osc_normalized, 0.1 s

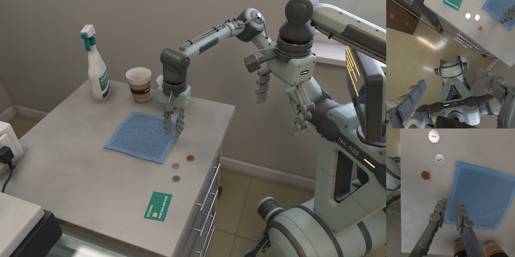R 546 -324 52, 4 -5 -100, 70 -71 7, 20. L 405 -42 256, 0 0 -100, 0 -100 0, 116. Camera 807 368 690, -33 -68 -65, -90 43 0

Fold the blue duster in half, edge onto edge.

[0.005, 0.006, -0.004, 0.000, 0.000, 0.000, 0.66, 0.000, 0.000, 0.000, 0.000, 0.000, 0.000, -1.00]
